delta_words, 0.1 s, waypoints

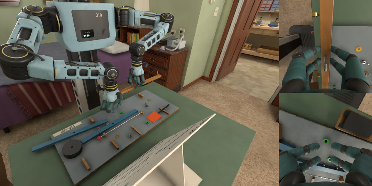R -123 471 559, 0 100 0, 45 0 89, 23, tips 19 -20 109, 19 19 109, -19 19 109, -19 -19 109. L -8 431 762, -1 100 0, 68 0 -73, 18, tips 19 17 131, 19 -17 131, -19 -17 131, -19 17 131. Base. Camera 1274, 2 54 84, 100 -3 0

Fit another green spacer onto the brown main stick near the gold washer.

R down 15 away 1 tipaway 0 close 1t500500500i500500500m500500500r500500500 L right 0 cw 1 close 15t500488495i500519492m500518492r500481493 B501500500
